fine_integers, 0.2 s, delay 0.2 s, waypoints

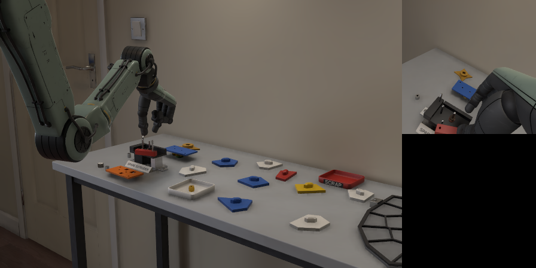R 622 239 129, -4 25 -97, 100 9 -1, 12, tips 19 34 149, 21 79 151, 8 52 86, -14 48 79. Camera -401 -961 499, 70 68 -24, 69 -72 -1
62169,23866,12850,-19765,-21667,-2426,1245,1913,3388,14869,2055,7883,15050,821,5203,8593,-1351,4828,7860

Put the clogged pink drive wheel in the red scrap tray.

62601,24387,13100,-23154,-18712,-2173,1311,1926,3367,14873,2047,7862,15044,822,5293,8938,-1349,4808,7985
